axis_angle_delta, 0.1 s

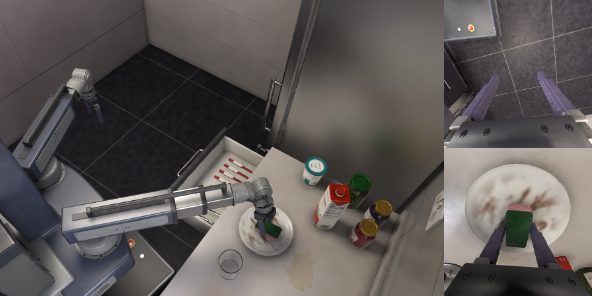R 521 -521 200, 5 -22 -97, 98 22 0, 46. L 396 404 194, 0 0 -100, 0 100 0, 80. Camera -44 -745 1422, 47 39 -79, 68 -73 5

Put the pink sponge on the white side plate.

right position: 0.0 0.0 0.0; rotation: -0.54 -0.84 0.06 0.1; gripper: 8.0
left position: 0.0 0.0 0.0
